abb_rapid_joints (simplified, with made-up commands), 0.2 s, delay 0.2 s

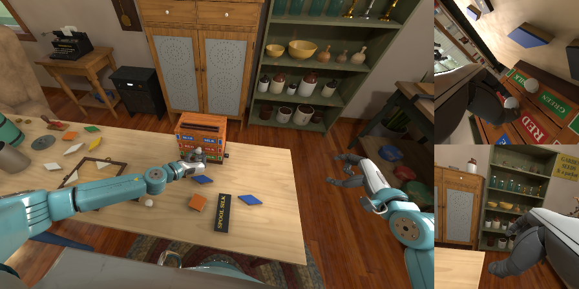R joints -14 25 14 125 35 -40 30, 452 -309 202, 51 43 -74, 85 -35 39, 41, tips 15 8 124, 15 85 125, 6 43 74. L joints 32 44 -70 98 -46 -17 1, 520 150 106, 98 4 -20, 1 97 25, 13, tips 16 -25 125, 16 -61 126, 7 -45 63. Torso joints 378. Base. Camera 120 12 651, 64 10 -76, 15 -99 0
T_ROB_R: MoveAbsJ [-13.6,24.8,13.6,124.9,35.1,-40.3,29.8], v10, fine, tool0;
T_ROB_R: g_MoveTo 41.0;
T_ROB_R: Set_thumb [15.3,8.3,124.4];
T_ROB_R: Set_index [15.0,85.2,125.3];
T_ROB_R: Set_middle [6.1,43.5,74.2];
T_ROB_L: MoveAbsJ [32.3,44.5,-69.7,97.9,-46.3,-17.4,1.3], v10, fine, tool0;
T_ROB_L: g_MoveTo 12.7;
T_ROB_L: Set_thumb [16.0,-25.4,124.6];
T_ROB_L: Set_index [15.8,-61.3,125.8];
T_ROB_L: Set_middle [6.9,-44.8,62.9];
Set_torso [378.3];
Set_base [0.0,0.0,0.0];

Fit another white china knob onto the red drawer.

T_ROB_R: g_MoveTo 41.5;
T_ROB_R: Set_thumb [15.3,8.1,124.3];
T_ROB_R: Set_index [15.1,85.7,125.2];
T_ROB_R: Set_middle [6.1,43.7,74.7];
T_ROB_L: MoveAbsJ [32.2,44.5,-69.7,98.2,-46.3,-17.7,1.2], v10, fine, tool0;
T_ROB_L: g_MoveTo 17.4;
T_ROB_L: Set_thumb [15.9,-21.9,124.8];
T_ROB_L: Set_index [15.6,-64.6,126.1];
T_ROB_L: Set_middle [6.9,-44.9,62.9];
Set_base [0.2,-0.1,0.0];
